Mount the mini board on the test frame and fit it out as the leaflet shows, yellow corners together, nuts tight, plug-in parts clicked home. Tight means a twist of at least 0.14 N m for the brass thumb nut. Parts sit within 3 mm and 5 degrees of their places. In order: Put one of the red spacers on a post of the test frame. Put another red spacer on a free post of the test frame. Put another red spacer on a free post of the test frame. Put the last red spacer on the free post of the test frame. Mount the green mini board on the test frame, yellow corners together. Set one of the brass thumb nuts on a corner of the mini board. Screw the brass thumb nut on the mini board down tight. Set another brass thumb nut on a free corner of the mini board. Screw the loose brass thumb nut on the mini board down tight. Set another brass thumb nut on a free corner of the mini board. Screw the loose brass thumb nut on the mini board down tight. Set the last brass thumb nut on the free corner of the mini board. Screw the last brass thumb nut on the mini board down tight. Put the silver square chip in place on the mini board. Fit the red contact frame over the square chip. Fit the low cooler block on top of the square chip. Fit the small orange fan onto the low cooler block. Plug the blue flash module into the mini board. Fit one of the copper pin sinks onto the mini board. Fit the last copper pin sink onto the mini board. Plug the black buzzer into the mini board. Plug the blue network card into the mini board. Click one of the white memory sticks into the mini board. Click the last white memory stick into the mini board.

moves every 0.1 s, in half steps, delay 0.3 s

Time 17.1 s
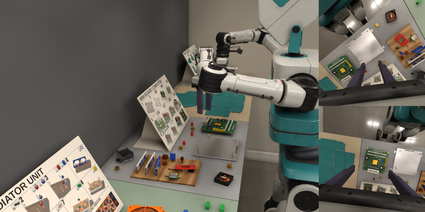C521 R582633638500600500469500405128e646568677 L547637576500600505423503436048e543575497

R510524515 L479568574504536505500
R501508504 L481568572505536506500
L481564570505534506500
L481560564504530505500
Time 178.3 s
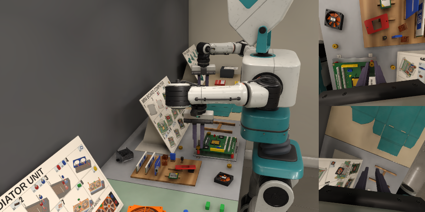C521 R558643654500600500600500491026e623585690 L540672557501600501404500528018e514584489

L496500498500592500500e501490504
L496500498501604502500
L496500498500606503500
L494500500500606503500
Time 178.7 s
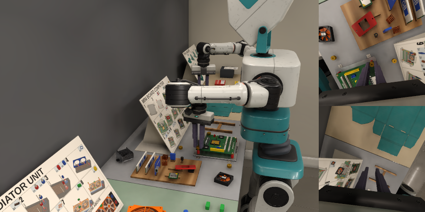C521 R558643654500600500600500491026e623584690 L540672557501600500431500572018e514583490

L494500500500600503500
L494500500501576502500e501490502
L500500500500492500500
hold
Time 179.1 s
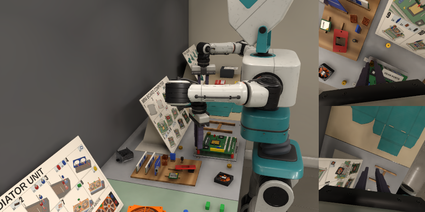C521 R558643653500600500600500492026e623584690 L540672557501600500492500600018e514582490

hold
hold
hold
L500500500500538500500
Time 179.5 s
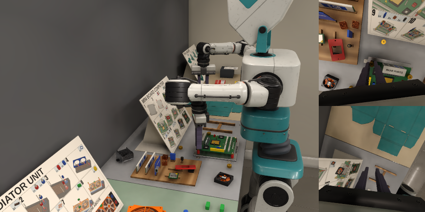C521 R558643653500600500600500491026e623584690 L540672557501600500497500600018e514582490

L500500500500572500500
L500500500500554500500
hold
hold
hold
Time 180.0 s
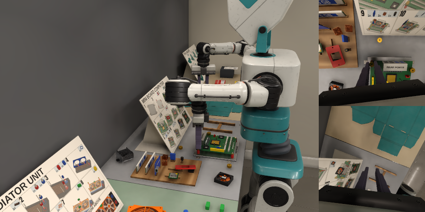C521 R558643653500600500600500491026e623584690 L540672557501600500528500596018e514582490

L500500500500502500510
L500500500500502500509
hold
hold
hold
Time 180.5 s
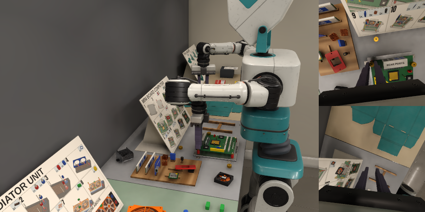C521 R558643653500600500600500491026e623584690 L540672557501600500531500595021e514582490

hold
hold
hold
L500500500500500500474
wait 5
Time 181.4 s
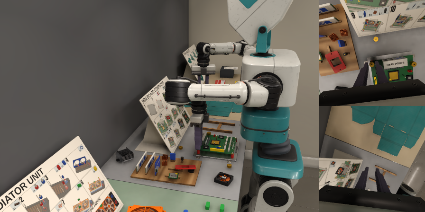C521 R558643653500600500600500491026e623584690 L540672557501600500532500595027e514582490

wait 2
L500500500500516500500
L500500500500532500500
L500500500500500500500
hold
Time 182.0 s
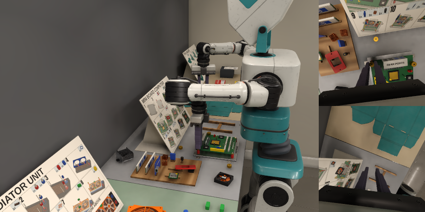C521 R558643653500600500600500491026e623584690 L540672557501600500535500593018e514582490

hold
hold
hold
L500500500500498500510
